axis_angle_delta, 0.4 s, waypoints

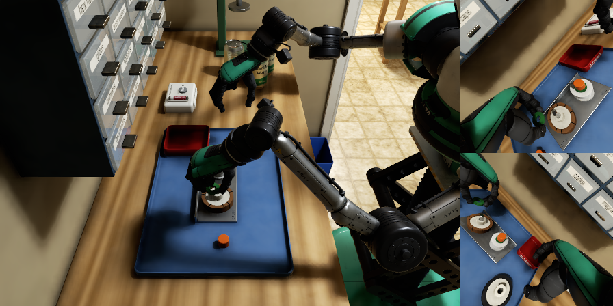R 581 -75 137, 1 0 -100, 98 22 1, 55, tips 15 12 125, 24 82 126, 6 81 125, -10 40 66, -22 39 59. L 631 175 100, 0 0 -100, -96 29 0, 23, tips 15 -26 124, 24 -63 126, 6 -64 125, -10 -41 57, -22 -41 52. Base. Camera 588 699 681, 1 -73 -68, -100 0 -1

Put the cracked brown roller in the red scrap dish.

right position: 1.4 8.1 -0.4; rotation: -0.86 -0.42 -0.29 0.1; gripper: 4.2; thumb: 0.0 0.6 0.0; index: 0.0 -0.8 0.0; middle: 0.0 -0.6 0.0; ring: 0.0 0.0 0.0; little: 0.0 0.0 0.0
left position: 2.0 7.9 -0.8; rotation: 0.00 0.01 -1.00 12.3; gripper: 0.8; thumb: 0.1 -1.2 -0.2; index: -0.2 0.8 -0.2; middle: 0.0 0.4 -0.2; ring: -0.1 -0.2 -0.2; little: 0.0 -0.1 -0.1
base: 0.0 0.0 0.0
